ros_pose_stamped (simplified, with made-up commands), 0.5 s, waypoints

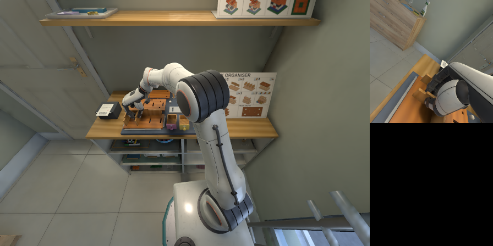R 590 386 81, 1 5 -100, 10 99 5, 2, tips 21 55 176, 34 78 177, 10 78 177, -15 60 79, -31 59 72. Base. Camera 17 148 656, 64 -8 -77, -12 -99 0
pose: {position: {x: 0.5899, y: 0.3862, z: 0.0812}, orientation: {x: 0.053, y: 0.998, z: 0.025, w: 0.005}}
gripper: {position: 0.0017}
thumb: {thumb_x: 0.0214, thumb_y: 0.0547, thumb_z: 0.1758}
index: {index_x: 0.0341, index_y: 0.0778, index_z: 0.1774}
middle: {middle_x: 0.0101, middle_y: 0.0777, middle_z: 0.1773}
ring: {ring_x: -0.0145, ring_y: 0.0604, ring_z: 0.0793}
little: {little_x: -0.0312, little_y: 0.0593, little_z: 0.0718}
base: {forward: 0.0000, left: 0.0000, turn_left: 0.000}

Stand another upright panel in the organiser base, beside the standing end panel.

pose: {position: {x: 0.5896, y: 0.3862, z: 0.0791}, orientation: {x: 0.057, y: 0.998, z: 0.026, w: 0.002}}
gripper: {position: 0.0074}
thumb: {thumb_x: 0.0213, thumb_y: 0.0513, thumb_z: 0.1762}
index: {index_x: 0.0338, index_y: 0.0811, index_z: 0.1777}
middle: {middle_x: 0.0102, middle_y: 0.0808, middle_z: 0.1778}
ring: {ring_x: -0.0149, ring_y: 0.0608, ring_z: 0.0789}
little: {little_x: -0.0304, little_y: 0.0590, little_z: 0.0726}
base: {forward: 0.0006, left: 0.0002, turn_left: 0.000}
